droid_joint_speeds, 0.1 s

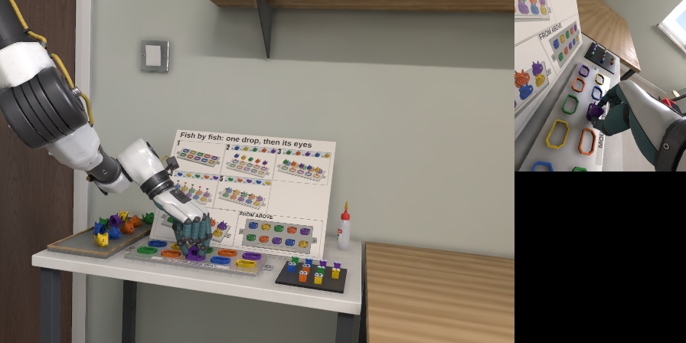R joints -25 36 93 -7 -81 123, 206 -556 29, 7 -10 -99, -29 -95 8, 11, tips 15 29 124, 15 65 125, 7 45 63, -11 43 56, -22 41 51. Torso joints 461. Base. Camera -756 -734 336, 99 5 -13, 6 -100 6

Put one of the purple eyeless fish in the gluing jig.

[0.00, 0.00, -0.01, 0.01, 0.01, 0.00, 0.90, -0.004, -0.038, 0.009, 0.000, 0.041, 0.010, 0.000, 0.000, 0.000, 0.000, 0.000, 0.000, 0.000, 0.000, 0.000, 0.000, 0.000, 0.000, 0.00]
